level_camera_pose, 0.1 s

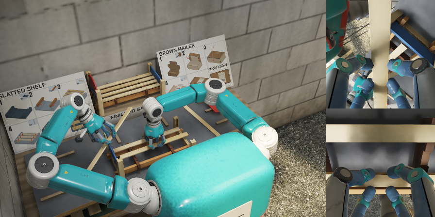R -56 1178 1104, 1 100 0, 94 -1 -34, 26, tips 0 -19 122, 21 0 123, 0 20 123, -19 0 123. L -234 1035 1002, 53 84 -4, -82 51 -26, 29, tips 0 21 122, 22 0 122, 0 -21 122, -21 0 122. Base. Camera 1293, -1 66 75, 100 2 0
R486795526501600500594499466026t500500500i500500500m500500500r500500500 L441759500553584496418551474029t500500500i500500500m500500500r500500500 B500500500

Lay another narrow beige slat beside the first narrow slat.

R484794529501600499594499467011t500511495i481500491m500481491r519500491 L441759500553584496418551474014t500490495i485500492m500518491r518500490
